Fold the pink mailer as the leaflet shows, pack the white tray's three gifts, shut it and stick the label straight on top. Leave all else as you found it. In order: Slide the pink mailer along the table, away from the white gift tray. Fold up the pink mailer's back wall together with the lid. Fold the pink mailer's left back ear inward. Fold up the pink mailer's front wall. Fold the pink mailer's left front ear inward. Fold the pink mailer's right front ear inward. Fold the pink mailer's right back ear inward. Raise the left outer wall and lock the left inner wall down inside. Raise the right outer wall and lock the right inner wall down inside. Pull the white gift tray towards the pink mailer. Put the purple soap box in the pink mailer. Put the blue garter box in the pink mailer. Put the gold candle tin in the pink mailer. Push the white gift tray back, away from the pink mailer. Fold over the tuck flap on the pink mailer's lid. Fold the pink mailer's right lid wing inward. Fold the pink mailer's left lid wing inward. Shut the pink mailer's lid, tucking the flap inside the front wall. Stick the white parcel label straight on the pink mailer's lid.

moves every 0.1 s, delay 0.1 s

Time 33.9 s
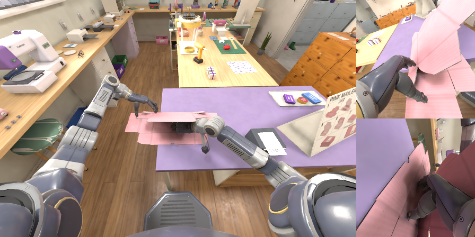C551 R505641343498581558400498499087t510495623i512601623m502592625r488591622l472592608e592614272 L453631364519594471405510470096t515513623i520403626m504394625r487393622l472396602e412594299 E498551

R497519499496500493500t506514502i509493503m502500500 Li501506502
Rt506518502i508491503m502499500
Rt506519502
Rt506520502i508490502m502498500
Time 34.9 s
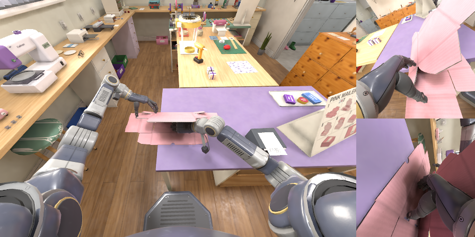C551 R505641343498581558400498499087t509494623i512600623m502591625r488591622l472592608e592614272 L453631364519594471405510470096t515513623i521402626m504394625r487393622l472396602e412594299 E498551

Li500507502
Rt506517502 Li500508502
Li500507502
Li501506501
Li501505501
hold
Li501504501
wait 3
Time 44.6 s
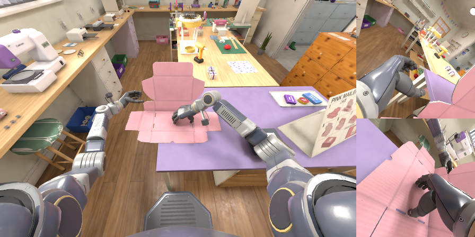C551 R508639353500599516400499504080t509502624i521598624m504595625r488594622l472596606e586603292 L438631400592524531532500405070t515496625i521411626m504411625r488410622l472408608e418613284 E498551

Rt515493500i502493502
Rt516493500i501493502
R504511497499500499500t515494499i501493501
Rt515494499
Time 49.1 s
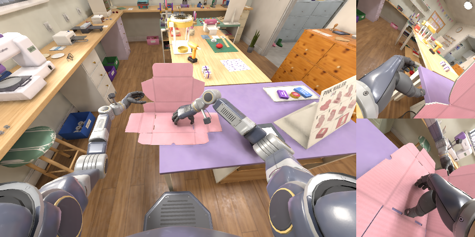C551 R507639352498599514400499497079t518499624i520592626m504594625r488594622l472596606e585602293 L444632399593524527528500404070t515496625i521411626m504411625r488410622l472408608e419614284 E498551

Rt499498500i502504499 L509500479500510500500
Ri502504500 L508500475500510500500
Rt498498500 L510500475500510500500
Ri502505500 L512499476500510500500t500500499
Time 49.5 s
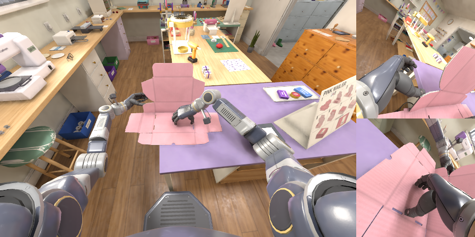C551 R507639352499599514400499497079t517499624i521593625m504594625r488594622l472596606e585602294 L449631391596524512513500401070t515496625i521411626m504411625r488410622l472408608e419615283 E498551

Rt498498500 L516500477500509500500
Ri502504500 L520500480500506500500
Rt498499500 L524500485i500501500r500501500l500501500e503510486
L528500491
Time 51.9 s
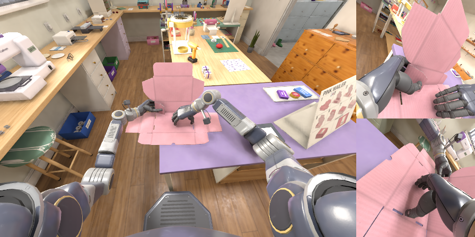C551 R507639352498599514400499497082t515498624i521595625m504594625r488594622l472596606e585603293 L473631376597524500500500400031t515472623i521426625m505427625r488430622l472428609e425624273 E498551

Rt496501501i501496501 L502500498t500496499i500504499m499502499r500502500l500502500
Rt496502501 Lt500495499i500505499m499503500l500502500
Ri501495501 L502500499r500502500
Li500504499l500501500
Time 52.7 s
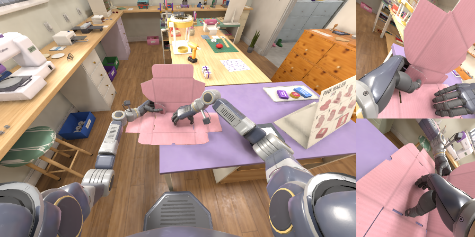C551 R507639352499599514400499497081t515498625i521595625m504594625r488594622l472596606e585602294 L473631375597524500500500400021t515467623i521431625m504432625r488434622l472432609e425624272 E498551

hold
Ri501495501
Lt500497500i500505500m500502500
Rt496503499i501494501 Li500505499r499501500l500501500
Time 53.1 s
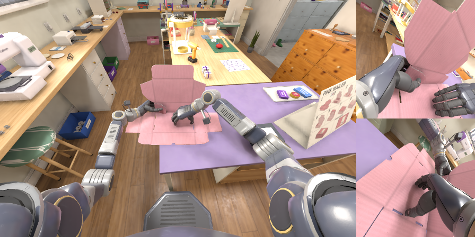C551 R507639352499599514400499497081t515499625i521595625m504594625r488594622l472596606e585602294 L473631375597524500500500400016t516464622i521433625m504434625r488436622l472434609e425624272 E498551

Lt500497499m500502500r499502500l500502500
Lt500496499i500505499m500502500r500503500l501503500
Rt496504500 Lt500496499
Ri501493501 L500501500
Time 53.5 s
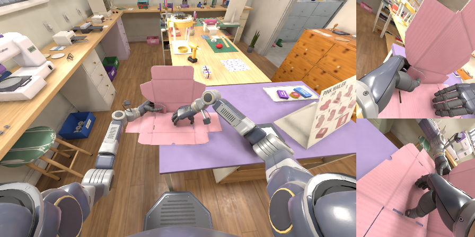C551 R507639352498599514400498497081t515498624i521596625m504594625r488594622l472596606e585603293 L473631375597524500500500400011t516462622i521436625m504436625r487439622l472437609e425624272 E498551

Lt500497499i499504499m500502500r500501500l500501500
Ri501492501 Li499504499
Rt496504501 Lt500501501i500503500m500501500r500501500l500501500
hold
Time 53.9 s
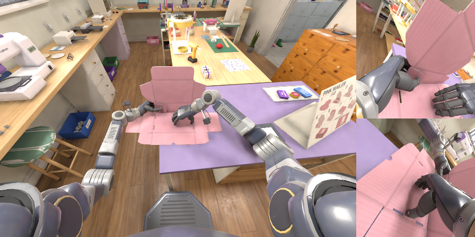C551 R507639352498599514400498497081t515499624i521596625m504594625r488594622l472596606e585603293 L473632375597524500500500400008t516460622i521437625m504438625r488440622l473438609e425624272 E498551

Rt496505501 Lt500500501r500501500l500501500
Ri501492501 Lt500498500i500503499m500501500r500502500l500502500
Lt500497499
L501500499t500496499i499504499m500502500r500502500
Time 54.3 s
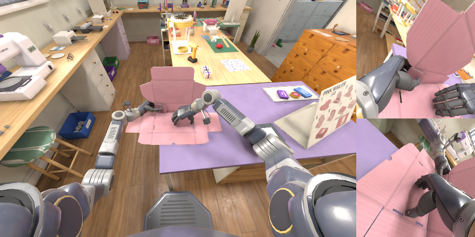C551 R507639352498599514400499497081t515498624i521595625m504594625r488594622l472596606e585603294 L473632375597524500500500400008t516462623i521438625m504438625r488441622l473439609e425624272 E498551

Ri501491501 L501500497t500497499m500501500
Rt496506501 L501500496t500499500i500501500r500500499
L501501496t500501500i501499500m500499500r500500499l500499500
L501501497t500503500i501497500m500497500r500499500l500497500
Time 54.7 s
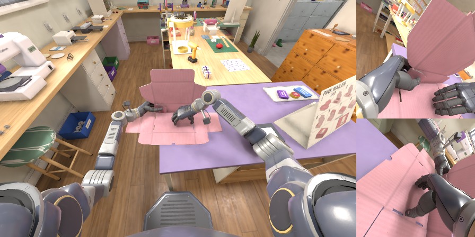C551 R507639352498599514400499497081t515498624i521595625m504594625r488594622l472596606e585603294 L473632375597524500500500400007t515461623i521439625m504439625r487440622l473440609e425624271 E498551

L501500497t500501500i500499500m500500499r500501500l500500499
L501500496t501501500i500499500m500499500r500501500l500499500
Rt496507500 L501501496t501504500i500496500m500496500r500498499l500497500
Ri501491501 L501501496t501514500i500491500m500490500r501490499l499491500
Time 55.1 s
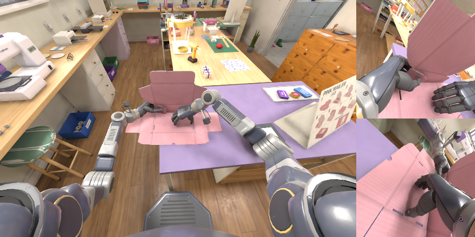C551 R507639352498599514400499497081t515498625i521595625m504594625r488594622l472596606e585602294 L473631373597524500500501400012t515463623i521437625m504436625r487437623l473437609e425625270 E498551

L502501496t500512501i500496500m500494500r501494499l500493500
Ri501490501 L501500497t500517500i500493500m500493500r501491499l500488500
L499500498t500513500i499495500m500498500l500493500
Rt497508500 L494500497t500512500i499490500m500494500r500492500l500492500
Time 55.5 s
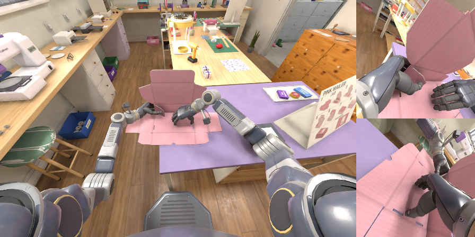C551 R507639352498599514400499497081t515498624i521595625m504594625r488594622l472596606e585603294 L473632372597524500500500400034t515477624i522429625m504428625r488428622l473427609e425626268 E498551

L489500496t499503500i499494500m500496500r499496500l500497500
L485500495t500503500i500493500m501491500r499493500l500493500
L483500496i500497500m501493500r500496500
L479499497t500503500i500497500m501492499r500495500l500494500
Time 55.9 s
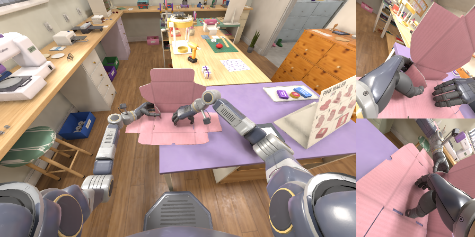C551 R507639352498599514400498497081t515498624i521595625m504594625r488594622l472596606e585603293 L469632370597524500500500400053t515487624i521419625m504420625r487420621l473419610e425626267 E498551

Rt497508501 L474499498i500498500m500497500
Ri501489501 L471499498m499500500l500499500e488495502
L470499499
Rt497509501 L470499499m500502500
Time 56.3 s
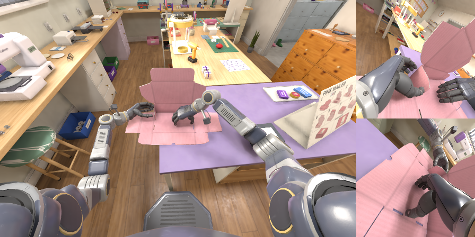C551 R507639352498599514400498497081t515499624i521595625m504594625r488594622l472596606e585603293 L458631369597524500500500400060t515490624i521415625m504414625r488416621l472413609e421625267 E498551

L471498498500501501500t500501500m501500500r500499500l500499500
R502511501500500499500 L476497495503502503500
R501510502m500501500r500501500 L481496492506504505500t500502500i500498500m500498500r500498500l500498500
R500509502i500490501 L488496489508506507500l500499500
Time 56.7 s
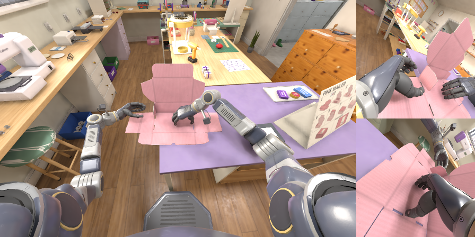C551 R507639352498599514400498498081t515498624i522594625m504594625r488594622l472596606e585603294 L445631368597526499499502400061t515491624i521415625m504415625r488415621l472412609e417623268 E498551

R499508503501500499500 L493495488510507508500t500503500i500498500m499498500r500498500l500498500
R499507503501501499500 L496494486511509509500r500498500
R499506504t500506501i498494500 L497493484512509510500t500503500i500498500m500498500r500497500l500498499
R498505504500502499500t501504501 L497494483513509510500i500498500
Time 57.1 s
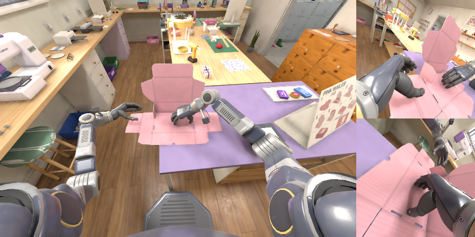C551 R506639353497599514400498498076t512502625i523590626m504595625r488595622l472596606e584602294 L441629362593537494487516402065t515493624i521413625m504413625r487413621l473411609e414621268 E498551

R497504504i497498500 L497494483513509510500t500503500i500497500m500497500r500497500l499496499
R497503503501501499500t500503500i498501500 L497493483512509510500
R497501503501501499500t501502500i498504500r500501500l500501500 L498493483512509510500t500503500i500497500m500497500r500498500l499495498
R497500502t501500500i499506500 L498494483512509510500e493498495
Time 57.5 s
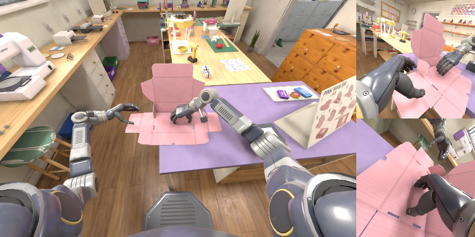C551 R505639354498599513400498500073t514503625i521587626m504595625r488595622l472596606e583602295 L439626354584553491471531410071t515496624i521410625m504410625r487409621l473410609e413622265 E498551

R496499502501502500500t501498500i499506500 L498494482512509509500t500503500i500497500m500498500r500498500l500497499
R496498502t501498500i500505500 L497493482513509509500
R496497501500501500500t501496500i501504500m500501500 L497493482513509510500t500503500i500498500m500497500r500497500l499495498
R497496502500501500500 L498493482512509510500m500498500
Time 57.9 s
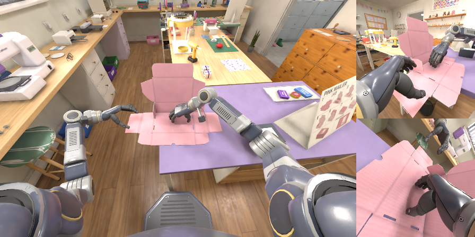C551 R503639355499599514400499502077t515502625i520593626m504595625r488596622l472597606e582601296 L437624347574566492454542422077t515499624i521407625m504408625r487407621l473407608e411621262 E498551

R497496502500502500500t500497499 L498494482512509510500t500502500i500498500m500497500r500497500l500497499
R497497502 L498494482512509510500
R497497501501501500500 L497494482512509510500t500502500i500497500m500497500r500498500l500497498
R497497501t500499500 L497494481512509510500l500498499
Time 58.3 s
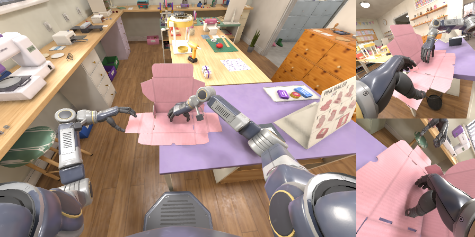C551 R501637356500599513400499504082t515499624i521596626m504596625r488596622l472597606e581600297 L435622339562578497437547438082t515501624i521405625m504405625r487404621l472404607e410622260 E498551

R497497502500501500500 L498495481512509509500t500503500i500497500m500498500r500498500l500498499
R497497502 L498496482510509508500r500498500
R497497501500501500500 L498498483509508508500t500502500i500498500m500498500r500497500l500498499
R496498501 L497500482508507507500e498501491
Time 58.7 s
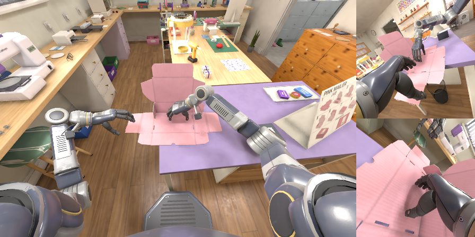C551 R500636357500599514400499505083t515498624i521596626m504596625r488596622l472597606e579599298 L433620332551586504424547456088t515505624i521402625m504402625r487402622l473402605e410622257 E498551

R496498501500501500500 L496503479507507506500t500503500i500498500m500497500r500497500l500498499e496501486
R494498500 L494511472504507504500i500498500m500497500r500497500l500498499e495501478
R492499500t500501500i500501500 L492520465500506502500i500498500e495502470
R492500499t500505501i500499500m500498500 L491526463497505499500t500503500i500497500m500496500r500497500l499498499e496501467
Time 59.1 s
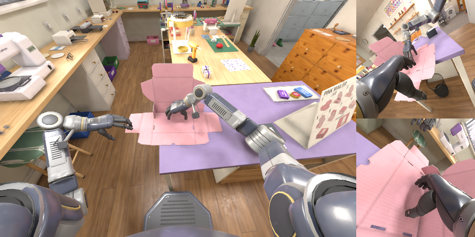C551 R498635358500599513400499507083t515498624i521596626m504596625r488596622l472597606e578598300 L431623322543590508415543469093t515508624i521399625m504399625r487399622l473399604e408623250 E498551

R492501499t500501500i500498500m500499500r500499500l500499500 L491529464494504497500e496499468
R492502499t500505500i500499500m500498500 L491531466493503497500t500503499i500497499m500496500r500496500l500497498e497497471
R493503499t500510500i500496500m500497500 L493530468492503497500l500498499e503500478
R495507499t500499500i500500499m500500501l500499501 L502523476493503497500e508504489
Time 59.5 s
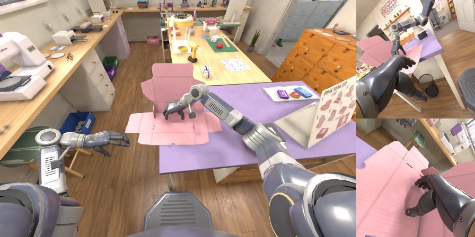C551 R494636358500599513400499507079t515501625i521595626m504594625r488595622l472595607e576598301 L427635307546589499415544471096t515511623i521396625m504395625r487395622l472397603e408623236 E498551

R499512500m500501501 L511515486494502498500
R501515500i500502500m500502500l500499501 L516511492494502498500
R501515499l500501500e500504497 L517509493494502499500
R502515499t500499500 L511506496496501499500
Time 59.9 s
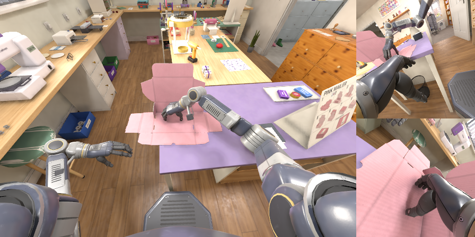C551 R492639359500599514400499507079t515500625i521594625m504594626r488595622l472595607e574599301 L430643299549586489416544470096t515512623i521395624m504394625r487393622l472396602e412625233 E498551

R503515500500500500500i501501500
R503515500t502499500
hold
hold
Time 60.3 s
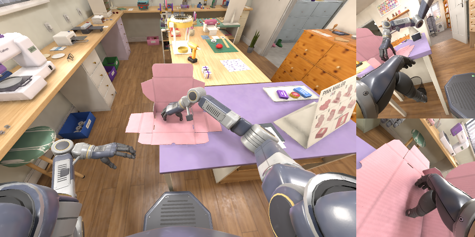C551 R492639359499599515400498507080t514499624i520593625m504595625r488595622l472596607e574599302 L433645298550585485416544469096t515512623i521394624m504394625r487393622l472396602e414626234 E498551

Rt502500500i501502500
Ri502502500
Rt503500500
Ri502503500
L501499501
hold
L500500501
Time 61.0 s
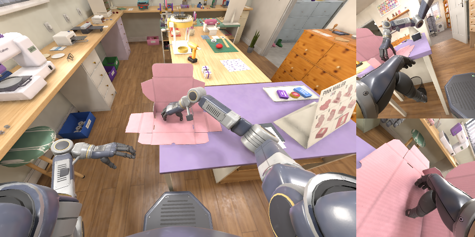C551 R492639359499599515400498507080t515499624i521594625m504595625r488595622l472596607e574599302 L433645299550585485416544469096t515512623i521394624m504394625r487393622l472396602e414626234 E498551

Rt503500501
hold
Ri501503500
hold
hold
Rt503499500
hold
Ri501504499
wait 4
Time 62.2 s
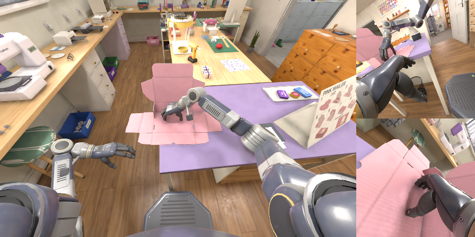C551 R492639359500599515400499507080t515500624i521594625m504595625r488595622l472596607e574599302 L433645299550585485416544469096t515512623i521394624m504394625r487393622l472396602e413626234 E498551

R503515499499500500500
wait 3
Ri500504500
Rt504498500
hold
Ri500505499
hold
hold
Ri501502500
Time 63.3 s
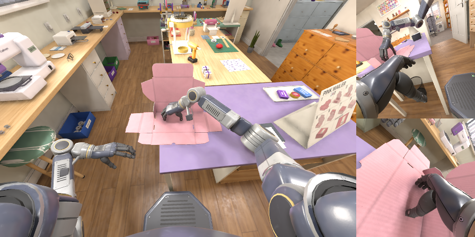C551 R492639359500599515400499507082t515499624i521597625m504595625r488595622l472596607e574599302 L433645299550585485416544469096t515512623i521394624m504394625r487393622l472396602e414626234 E498551

Ri501501500
hold
Ri501500500
Rt504499500
Ri500499500
hold
Ri500498500
Ri500498501
Rt505500500
Ri500497501
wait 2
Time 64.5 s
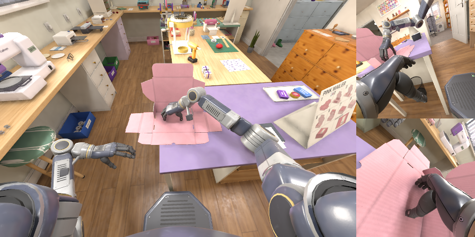C551 R492639359500599515400499507082t515498624i521596625m504595625r488595622l472596607e574599302 L433645298550585485416544469096t515512623i521394624m504394625r487393622l472396602e414626234 E498551

Rt505501501i500496501
hold
hold
Ri500495500
Rt505502501
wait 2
Ri500495501 Lt503499501i500499500
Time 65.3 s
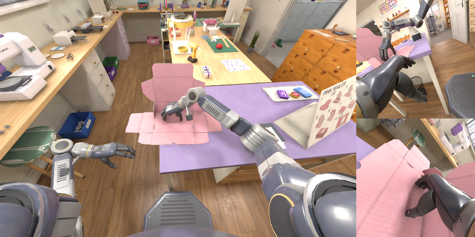C551 R492639359500599515400499507082t515498624i521596625m504595625r488595622l472596607e574599302 L433645298550585485416544469096t515512623i521394624m504394625r487393622l472396602e414626234 E498551

Ri500494501 Lt526483503i501490496m500494499r500499500
Rt505503500 Lt553453493i503477487m500480496r499489496l498497498
Lt556425474i504471480m501470491r497475488l495492495
Lt526413456i504474478m501464481r496471483l491486489
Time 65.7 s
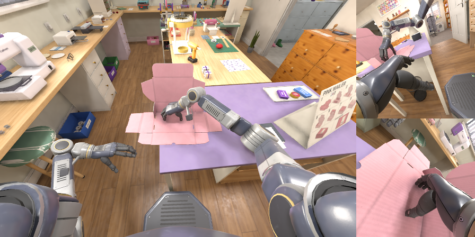C551 R491639359500599515400499507082t515498624i521596625m504595625r488595622l472596607e574599302 L433645298550585485416544469088t556483622i523379617m504380623r487386619l471395602e414626234 E498551

Rt506504501i500493501 Lt488427458i503484486m501477485l490484486
Lr498490491l493491490
Ri500492501 Lt484484492i501496495m500493493r499493492l497496495
Rt506505501 Lt492496499i500500499m500495495r499494494l499497497
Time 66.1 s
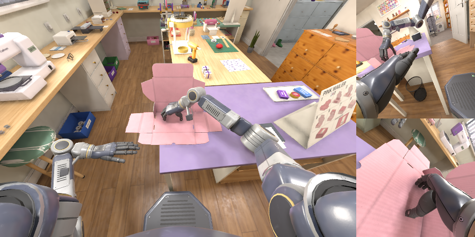C551 R492639359500599515400499507082t515498624i521596625m504595625r488595622l472596607e574599302 L433645299550585485416544469029t560399576i526360601m505351607r483360603l461381590e414626234 E498551

Ri501492502 L505504501t497498499r500496496l500499498
L513514502499498498500t499499499i500496495l499496495
Ri500491502 L520523502498497496500t501500499l499497496
Rt506505501i500491501 L522526502497496496500t501500500
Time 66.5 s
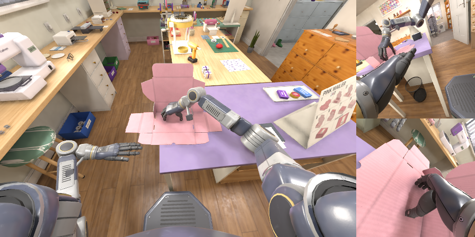C551 R492639359500599515400498507082t515498624i521596626m504595625r488595622l472596607e574599302 L436649299552584485417546467028t556396575i526361602m505347602r482355598l461380589e416627233 E498551

L522526503497496496500t499500500
Rt506506501i500490501 L522525504498496496500t498499500e520505499
L521523506499497496500
Ri500490501 L518518512500498497500t495498500
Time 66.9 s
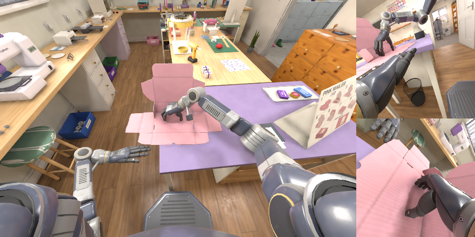C551 R491639359499599515400498507082t515498624i521596626m504595625r488595622l472596607e574599302 L446661300559580485423550461029t556396574i526359601m505347602r483355598l461380589e426631233 E498551

L516513518501499497500t498499500
Rt506507501 L513510522502499496500t501500500
Ri500489500 L512504520502499496500t501500500
L509493511502498497500t502501500
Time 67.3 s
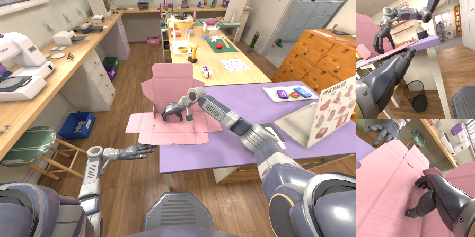C551 R491639359500599515400499507082t515498624i521595625m504595625r488595622l472596607e574599302 L453666309564576488427555460028t555396574i526359601m505347602r483355598l461380588e424630238 E498551

L508484503502497498500t502501500
L508478499502496501500t501500500
Rt506508501i500490501 L510475499503495506500
L512474502503494511500t499500500i500501500
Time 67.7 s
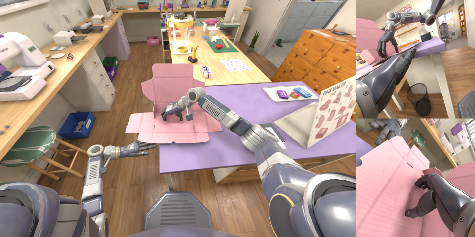C551 R492639359500599515400499507081t515498624i521593625m504595625r488595622l472596607e574599302 L456659309564577493428556458028t557397574i526359601m503348604r483355598l461380588e429632236 E498551

Rt505508502 L511472504502493514500t500500499i501497496
L509471507502493515500t499499500m501498497r500498498e526502505
Rt505508501i500495501 L507472511501495515500t498499500r500498497e496500503
Ri500496501 L506472517500497513500l499495494e460497502
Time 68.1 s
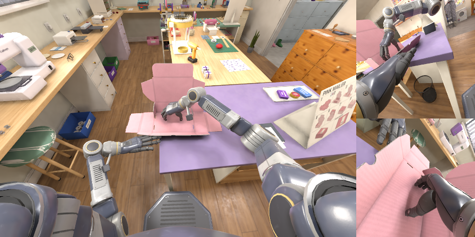C551 R492639360500599515400499507079t515499625i521590625m504595625r488595622l472596607e574599302 L459648312547588500423541451028t557396574i527360601m505347602r483358601l461383592e444634236 E498551

L505475522500498512500i500497496m500500501r499497496l498493491e441492509
Ri501496501 L505480526501498512500i500501500m500500501r499496496l497491489
Ri502497501 L505487528502498512500i500497496r500498498l495491488
L503498529502497513500m500500499r500500501l495493490
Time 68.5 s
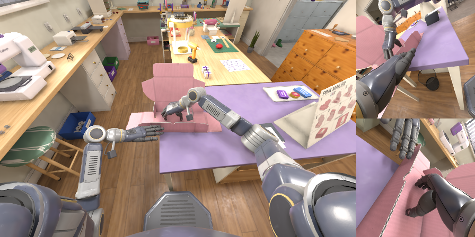C551 R492639360500599515400499507078t515500625i519592626m504595625r488595622l472596607e574599302 L460639321529596500418525448027t555396574i526361602m505346602r482354596l464380590e424631240 E498551

Rt506506501i503498501 L502507527502495513500r500501501l495495491
L502512521503494511500m500500499l495497493
Ri503499501 L502512514503496508500i500501500l497501498
Rt506505501i503499500 L501509508501497505500i500497496m500500501r496499499l497499495
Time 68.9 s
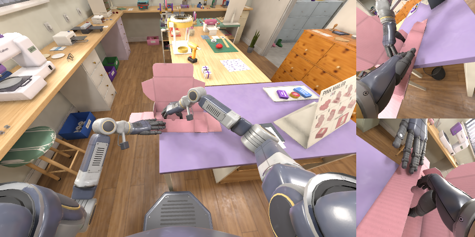C551 R492639360500599515400498508078t515501625i520592626m504595625r488595622l472596607e574599302 L460641331512599506418514444028t555396574i526359601m505346601r489355598l460376584e415627249 E498551

Ll498499495
Rt506504501i503500500 Lr492499498
Ri503501500 Lm498501501r490499499l502501503
Rt507504501 Li501497496m498502502r489500499l503502506
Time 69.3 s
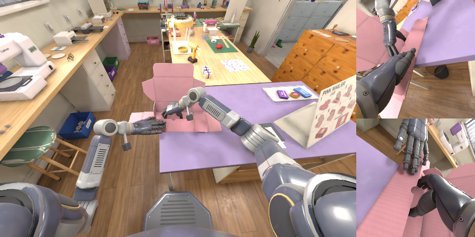C551 R492639360500599515400498508078t514500625i520592626m504595625r488595622l472596607e575599303 L460642332511599510419515444029t555396574i526359600m506346602r492355598l457375579e417628248 E498551

Rt507504500i504502500 Li500501500m498501501r487499498
Li501497496m498500499r486500498
Rt507503500i504502500 Lm498500499r486499497
Ri504502500 Lr484499496l500501501
